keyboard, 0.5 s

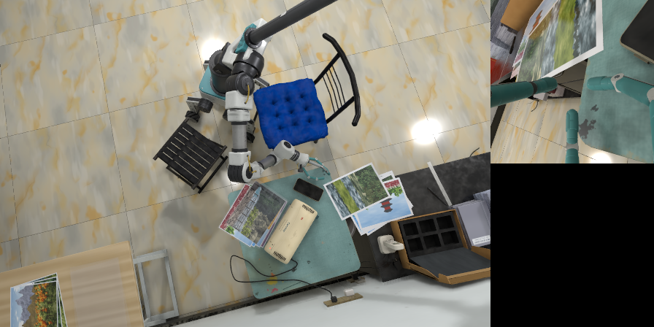R 426 1866 342, 84 38 -39, -37 92 12, 40, tips 0 -27 199, 23 13 199, -22 13 199. Base. Camera 1866, -1 98 21, 100 1 0

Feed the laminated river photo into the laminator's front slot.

> a33 s47 k4 q4 l3
